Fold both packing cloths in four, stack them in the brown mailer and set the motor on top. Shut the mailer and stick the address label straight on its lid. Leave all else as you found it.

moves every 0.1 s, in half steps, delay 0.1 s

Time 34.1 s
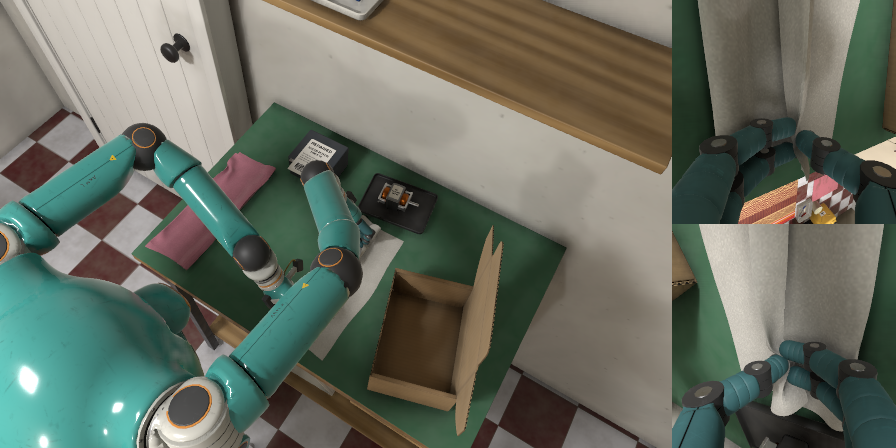C560 R515798408547586481429550550000t500495642i512505645m488509644e497722349 L480796356541587472571451450000t500518643i512502644m488504645e402718416

hold
R500502500
hold
R500502500
R500502500
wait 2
R503500498t500516491i500483492m500489495 L503498498t500480491i500513493m500514491
R507496495t500505497i500495497m500498499 L508496494t500489496i500501498m500501497
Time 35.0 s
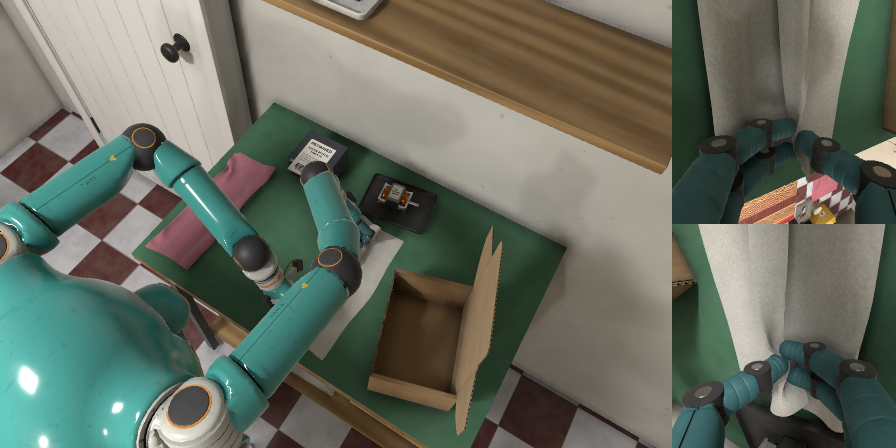C560 R515799408547586481429550550000t500495642i512505645m488509644e497722349 L480796356541587472571450450000t500518643i512502644m488504645e402718416

R510494493t500487502i500513500m500511502 L510494493t500503500i500481502m500481501
R511494495t500477504i500521501m500519503 L508494494t500511502i500477502m500471502
R509494496t500475504i500524501m500518502 L509494496t500514503i500475502m500473502
R507494495t500486502i500515501m500511501 L509494496t500509502i500483501m500482501
R508496494i500506500 L510494493m500492501
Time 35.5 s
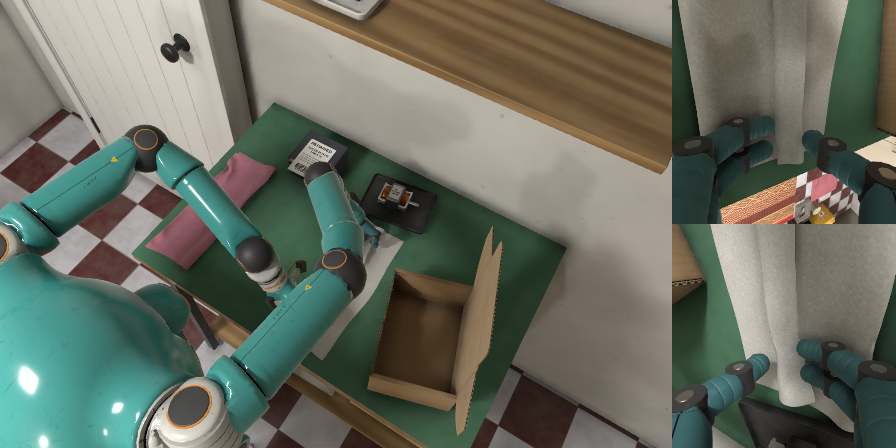C560 R517797406547586481429550550035t500473646i512525646m488526646e500721347 L482795355541587472571451450033t500528645i512478646m488477646e404717415

R510496493 L513496491m500497500
R516496489 L521496485
R525496483 L530498479
R530498479 L536498478
R534498479 L537496476
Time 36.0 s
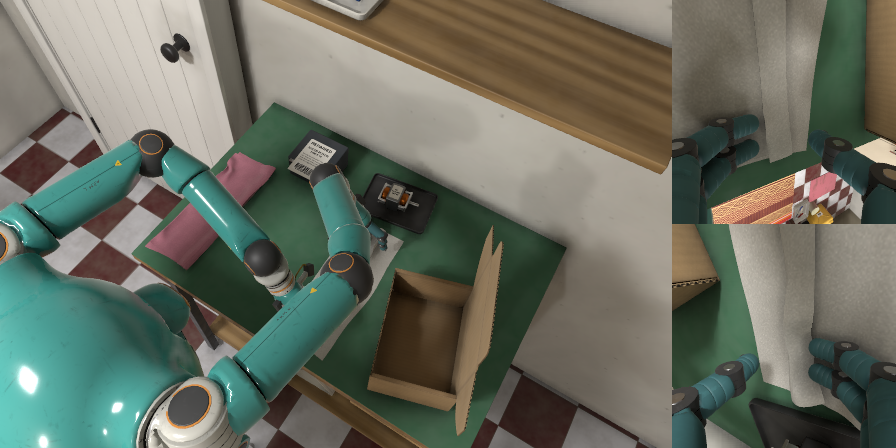C560 R522796403547586481429550550040t500471646i512528646m488528646e504720344 L488793351541587472571450450040t500529646i512472646m488472646e409718410

R537496476501500502500e526486474 L541494474504500502500
R539494475503500505500e530482469 L542486473506500505500
R537480476507500510500 L529458482511498516500
R527464479509498516500 L504434499516494526500
R500442476509486523500 L466440524511482526500
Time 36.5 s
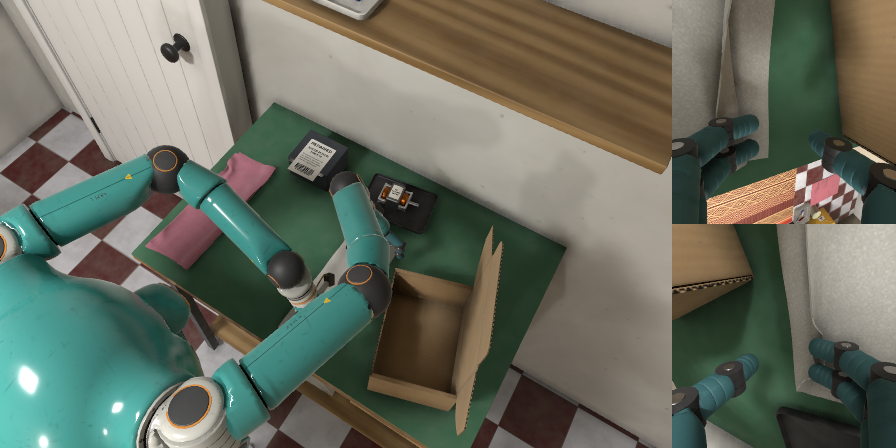C560 R530794398544588483427546551040t500471646i512528646m488528646e510716337 L496789346536590476574457449040t500529646i512472646m488472646e417715401

R471436469506470530500 L430466546504468524500e473444531
R449458458498452528500 L411488562499460520500e453454552
R437486444492440523500 L409498561496458515500
R433502435487432519500 L405504564496456515500
R431504436487430519500 L408504564498456514500
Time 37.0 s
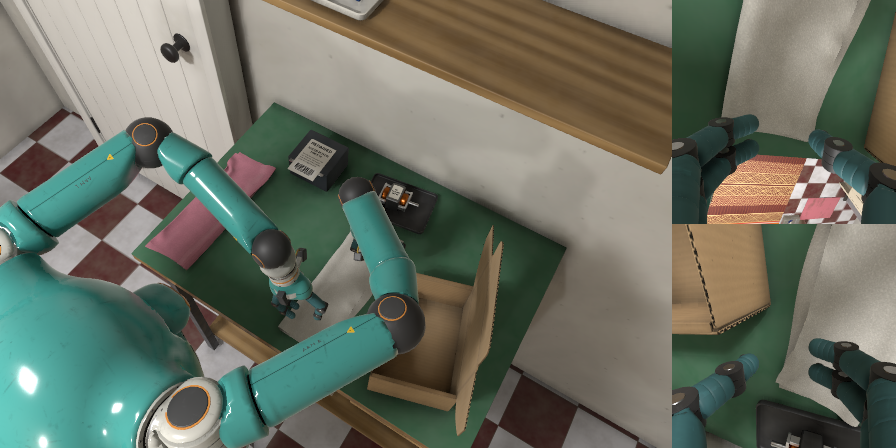C560 R520783386524597496405524517040t500471646i512528646m488528646e523707316 L476781359521597487594476476040t500529646i512472646m488472646e406700411

R431504436488430518500e517488451 L408504564498456514500
R433502435491430516500e514486454 L409504561495456513500
R430504434493430515500 L407504562496456512500
R431504436494432516500 L409504561499458513500
R434504437494432516500 L408504564499456513500e421480531
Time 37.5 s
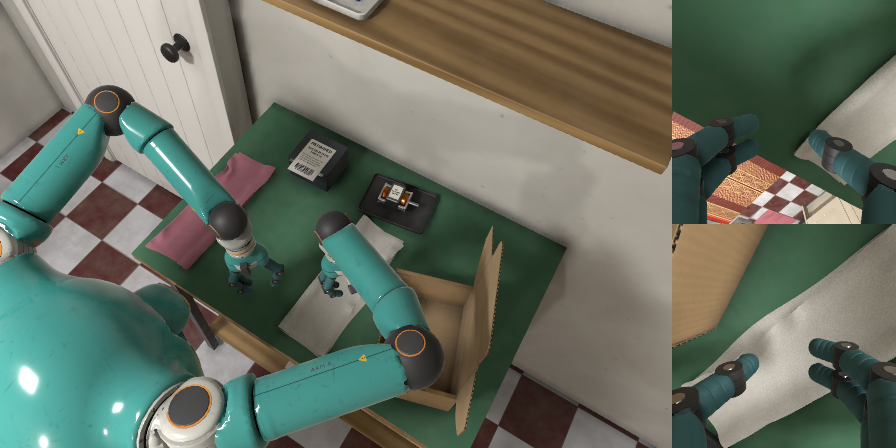C560 R500783369511599500412509453040t500471646i512528646m488528646e527705303 L451782376515599492598487516040t500529646i512472646m488472646e386696424

R439504440496436515500 L409504561499456513500e419480527
R450502452498448511500 L409502561501456512500e416484522
R464502466499462508500 L409504561502456510500e413488519
R480500482499478506500 L410502563502456510500e410488514
L411504562502456510500e411492509
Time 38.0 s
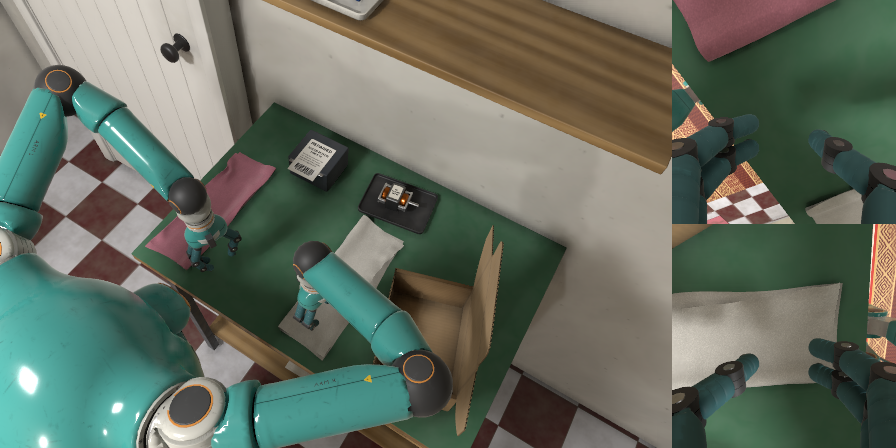C560 R487784356500600500444501417040t500471646i512528646m488528646e528704296 L426782394508600497583495555040t500529646i512472646m488472646e362691430

L411502562502456510500e409492502
L417502556501460509500e413494497
L432504545501468509500e427498497
L449502535502476506500e449498494
L472502519501486504500
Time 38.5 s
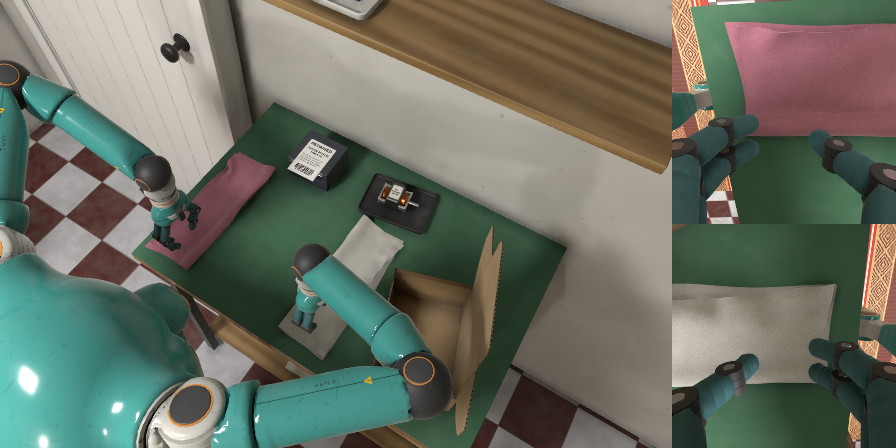C560 R486784355500600500445500417040t500471646i512528646m488528646e528704296 L406783407502600500561499579040t500529646i512472646m488472646e343690430

R500500500
hold
hold
hold
hold
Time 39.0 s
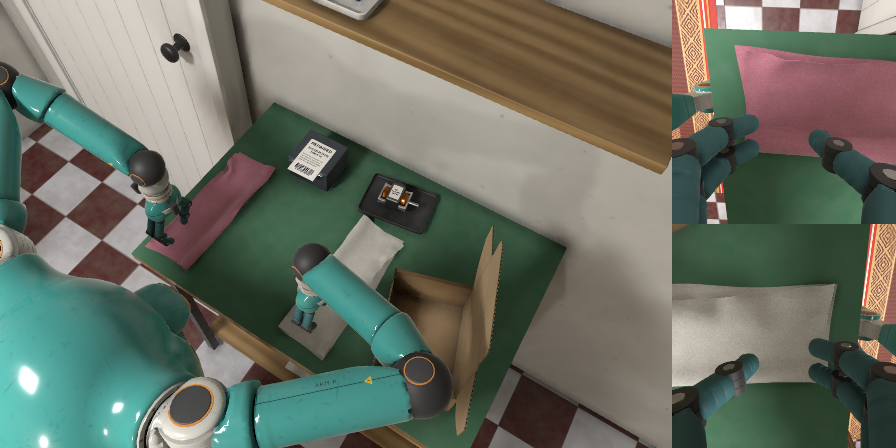C560 R486784356500600500445500417040t500471646i512528646m488528646e528704296 L403783410500600500556500583040t500529646i512472646m488472646e340690430

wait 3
B496500500
B485500499
B474500499
B472500499
R497496495 B481500500
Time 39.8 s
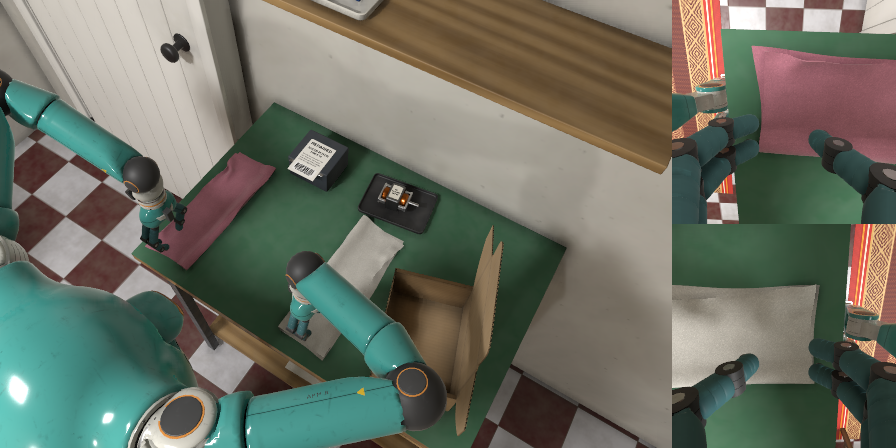C560 R482784350500600500444500417040t500471646i512528646m488528646e524705292 L399784404499600500556501583040t500529646i512472646m488472646e337690425

hold
hold
hold
hold
hold
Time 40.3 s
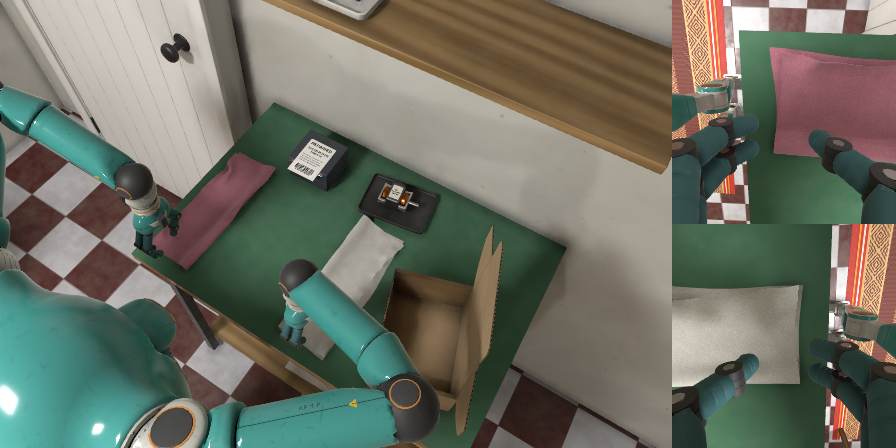C560 R481784347499600500444499417040t500471646i512528646m488528646e522704288 L397784402499600500556501583040t500529646i512472646m488472646e335690422

hold
hold
hold
hold
R500504500 L500504500
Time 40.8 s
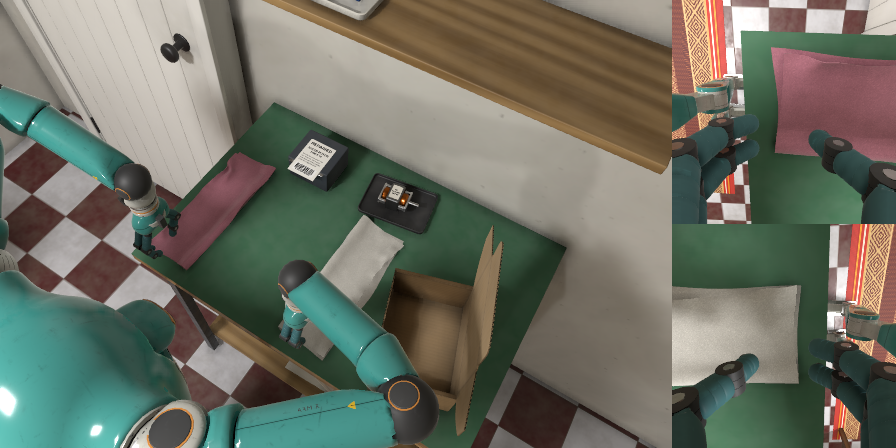C560 R481784347500600500444500417040t500471646i512528646m488528646e522704288 L397783401500600500556500583040t500529646i512472646m488472646e335690421

R498530504 L500524507
R496556508500502500500 L500546514500498500500
R496560508 L500552514
R499550506 L500546507
R498530501 L498528501
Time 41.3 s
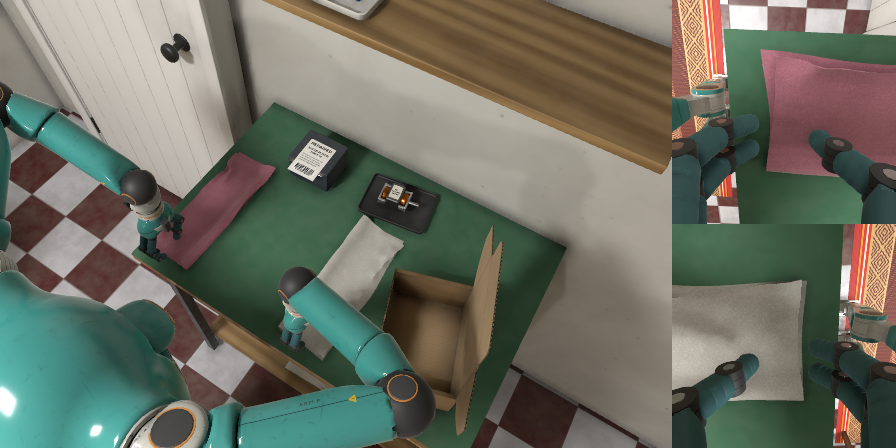C560 R480796348500600500444499417040t500471646i512528646m488528646e522712292 L397794404499600500555501583040t500529646i512472646m488472646e337696423

R500510500
hold
L500500500
R500502500
R500508500 L500508500
R500514500 L500514500
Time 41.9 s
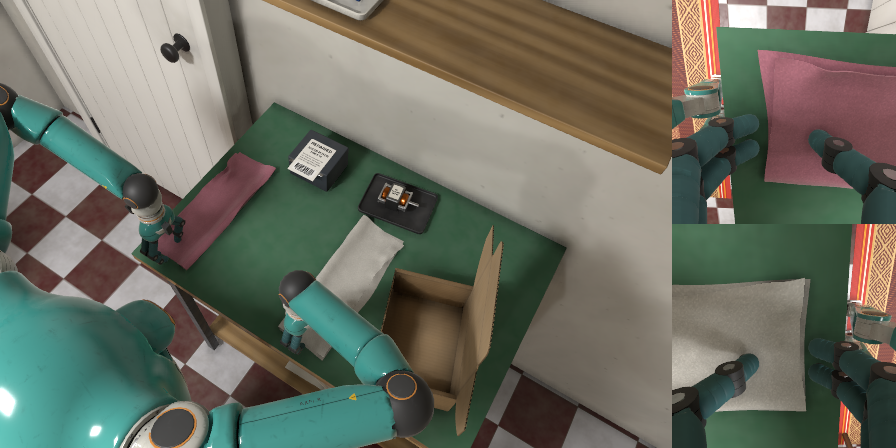C560 R480797348500600500444500417040t500471646i512528646m488528646e522713292 L397795404500600500555500583040t500529646i512472646m488472646e337697424

R500512500 L500514500
R500508500 L500508500
R500506500 L500506500
R500506500 L500506500
R500506500 L500506500
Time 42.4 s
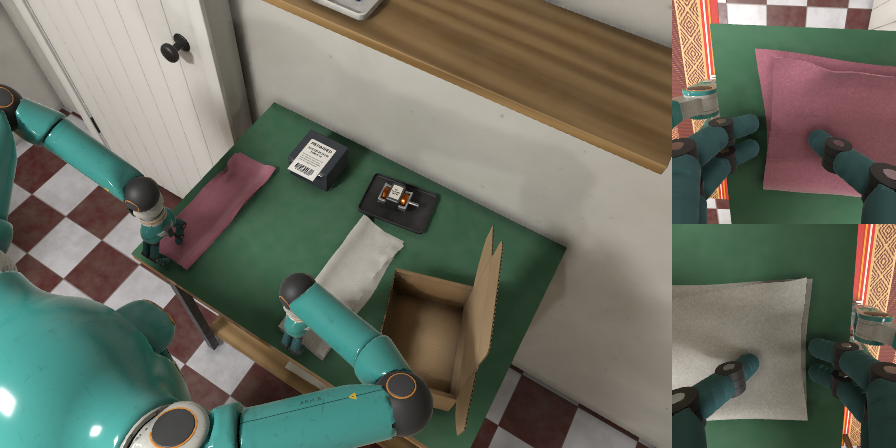C560 R480800348500600500444500417040t500471646i512528646m488528646e522714292 L397798404500600500555500583040t500529646i512472646m488472646e338699424

R500508500 L500506500
L498508501
hold
hold
Rt500504500i500497501m500497501 L499506498498498501500t500497500i500503500m500504500
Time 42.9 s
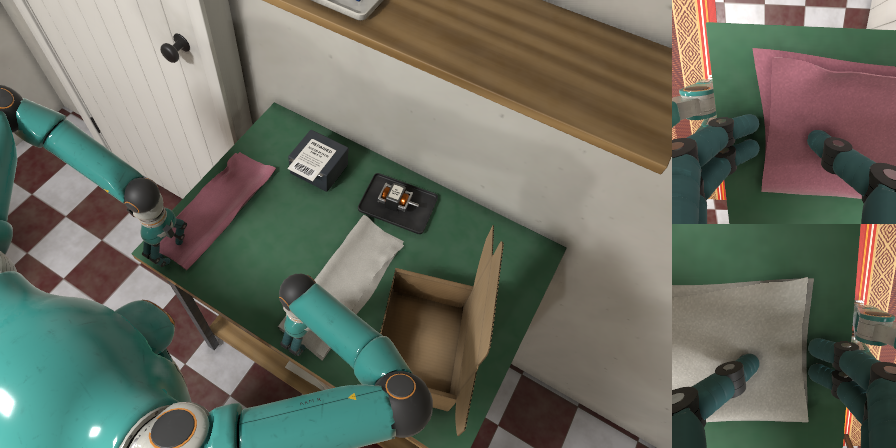C560 R480800348500600500444500417040t500471645i512528646m488528646e522714292 L397798404500600501555499583039t500528645i512472646m488472646e338699424

R500506500t500505500i500496500m500496500 Lt500496500i500504500
Rm500495500 Lm500504500
R500504500t500501500i500495500m500495500 Lt500501500i500504500m500504500
Ri500495500m500495500 L497504500i500504500m500504500
Ri500496500m500495500 Li500504500m500504500
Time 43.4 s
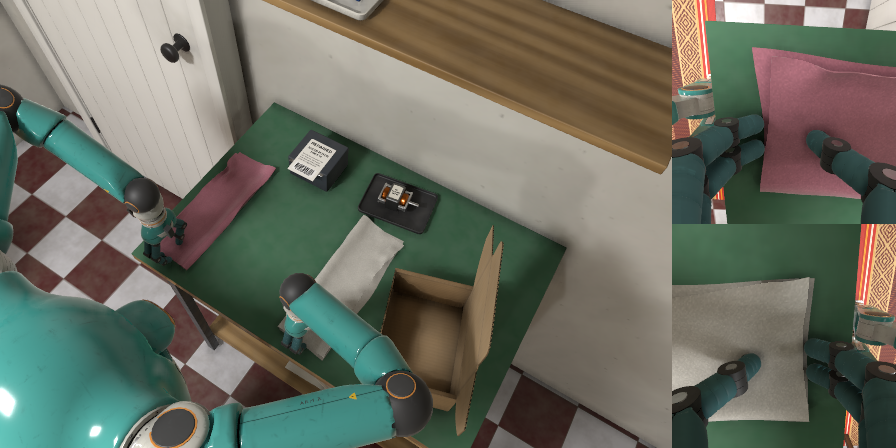C560 R480800348500600500444500417035t500472646i512523646m488525647e522714292 L397798404500600501555499584033t500528645i512477646m488478646e338699424

Ri500495500m500495500 Lt500501501i500504501m500504501
Ri500495500m500495500 Lt500501501i500504501m500504501
Ri500495500m500494500 Li500504500m500505500
Ri500495500 Li500506500m500506500
R501506502i500495500m500494499 Li500506499m500506499
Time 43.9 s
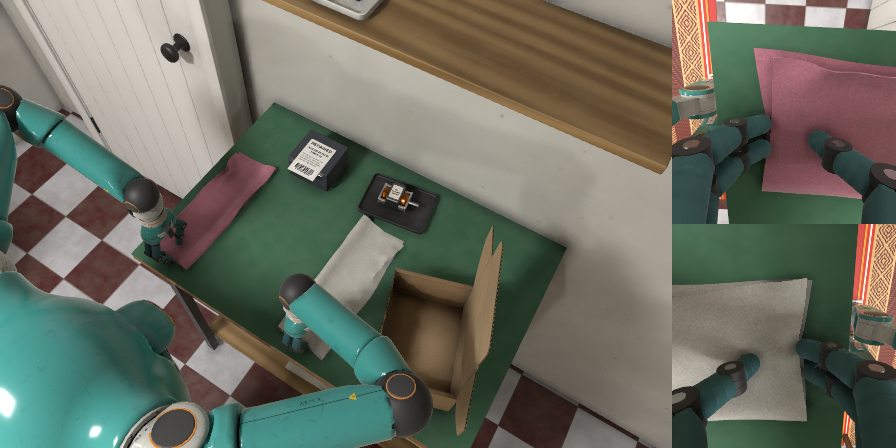C560 R479800348499600500444500417031t500471646i512516647m488523647e522714292 L397798404500600501555499584028t500528645i512483647m488484647e338699424

Ri500495500m500493499 L500506500i500505500m500506500
Ri500495500 Li500505500m500506500
Ri500495500 Li500505500m500505500
Ri500495500m500495500 L497506500i500505500m500506500
Ri500494500m500495500 Li500505500m500506500
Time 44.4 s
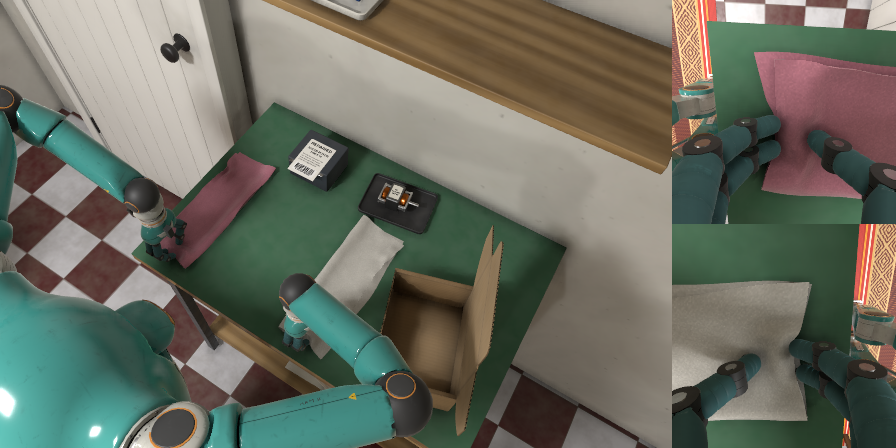C560 R480800348500600500444500417025t500472646i512512647m488517646e522714292 L397798404500600501555499584021t500528645i512490647m488491647e338699424

Rm500495500 Li500505500m500506500
Ri500493499m500495500 Li500506499m500507499
Ri500493499m500495500 Li500506500
Ri500493499m500495500 Li500506500m500506499
Ri500493499m500495500 Lt500490498i500507497m500508496
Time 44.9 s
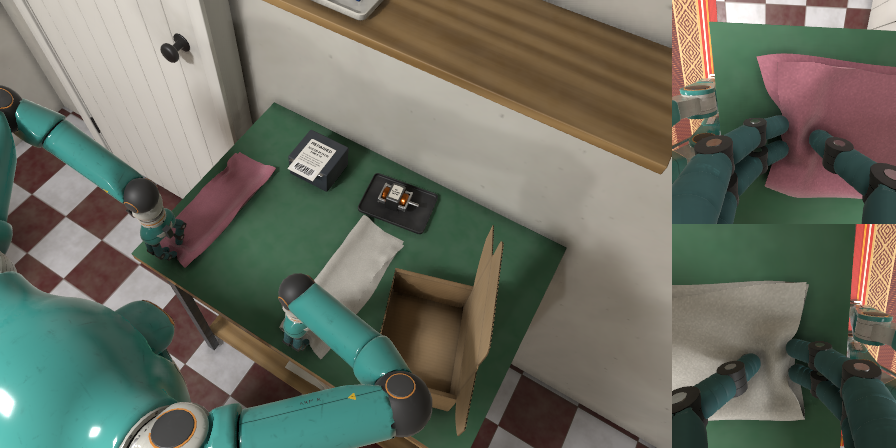C560 R479800348500600500444499417020t500472646i512509648m488510647e522714292 L397798404500600501555499584016t500530646i512496647m488498647e338699424

Ri500492499m500495500 Lt500479493i500514492m500514492
R503506505m500494500 Lt500472489i500520488m500519489
Ri500492499m500494500
R503506505t500501499i500495498m500499499 Lt500480492i500515492
R503506505t500512497i500487495m500493496 L501506502
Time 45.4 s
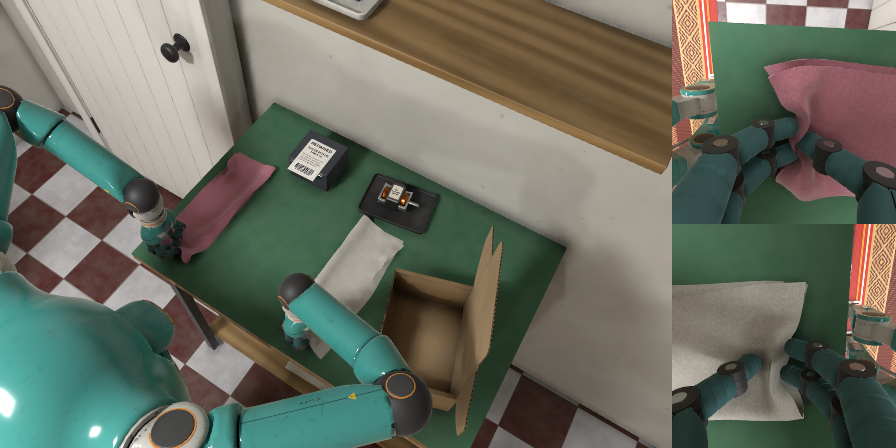C560 R479800348500600499444499417016t500472646i512509649m488503647e522714292 L397799404500600500555500584000t500519643i512503643m488506643e338699424

Rt500522492i500480490m500486492
Rt500526489i500479488m500482490 L498506501i500515492
Rt500521491i500484491m500485492
R499504498
R500506500
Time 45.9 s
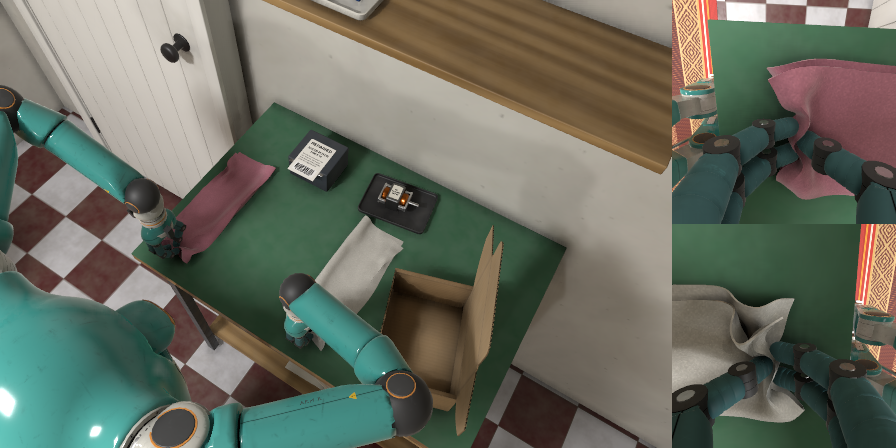C560 R480800348500600500444500417000t500483643i512497644m488497644e522714293 L397799404500600500555500584000t500519643i512503644m488506643e338699424

Ri500485492 Lt500480491
R500506500
Rm500485492
hold
L498508501
R500508500
Rt500520491
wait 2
R508486511502500499500 L506486515502500499500
R517464525504500495500 L515466529505500497500
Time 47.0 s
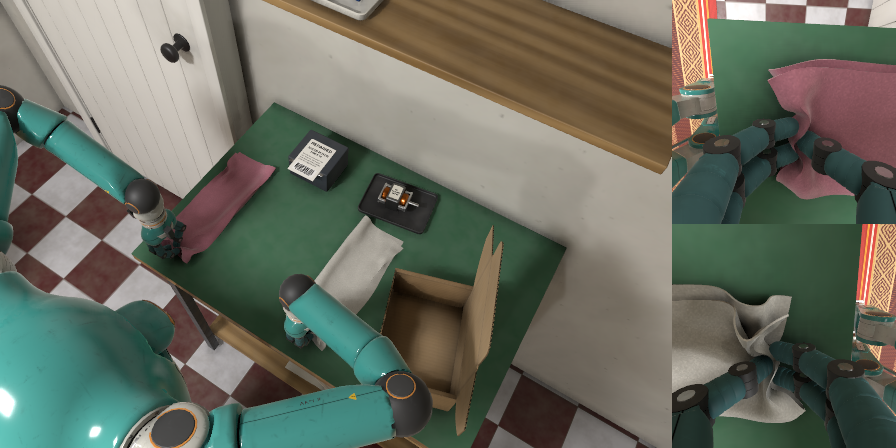C560 R480800349500600501444501417000t500483643i512496644m488497644e522714292 L397798404500600501555499584000t500519643i512504644m488506643e338699424

R524452534507500493500 L521454537507500495500i500514492
R525452539508500494500i500485491 L525454539508500494500
R530460547510500493500 L532460546510500493500
R540464557511500492500 L537466557511500492500
R543472565511500492500 L542474563511500492500e513486498
